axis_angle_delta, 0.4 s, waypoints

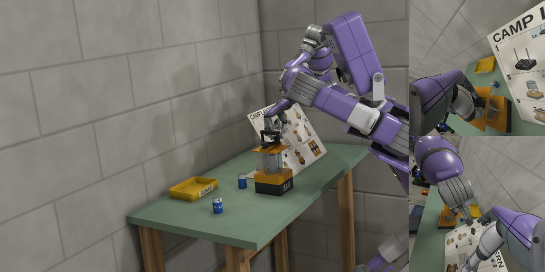R 302 -300 351, 0 0 -100, 94 34 0, 96, tips 15 -12 123, 21 106 124, 4 106 125, -13 107 122. L 415 -155 199, -2 17 -99, -99 -10 0, 10, tips 15 -28 124, 16 -63 125, 7 -44 66, -10 -40 59. Base. Camera 593 1596 643, 5 -97 -23, -99 -3 -11

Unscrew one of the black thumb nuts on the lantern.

right position: 0.0 0.0 0.0; thumb: 0.0 0.0 0.0
left position: 0.0 0.0 0.1; rotation: 0.00 0.00 -1.00 17.8; gripper: 1.4; thumb: 0.0 0.3 0.0; index: 0.0 -0.3 0.0; middle: 0.0 0.0 0.2; ring: 0.0 0.0 0.1
base: 0.0 0.0 0.0
